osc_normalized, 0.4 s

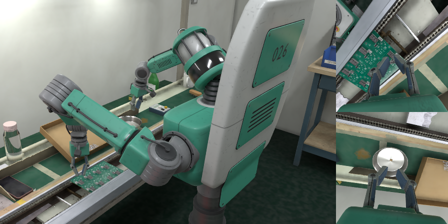R 653 -271 145, 21 1 -98, -2 100 0, 24. L 503 208 48, -12 12 -99, 50 87 4, 13. Base. Camera -516 961 908, 56 -72 -42, -77 -63 6

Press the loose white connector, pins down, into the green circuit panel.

[0.000, -0.003, -0.001, 0.000, 0.000, 0.000, 0.58, -0.152, -0.247, 0.014, 0.095, 0.058, -0.738, 0.84, 0.000, 0.000, 0.000]
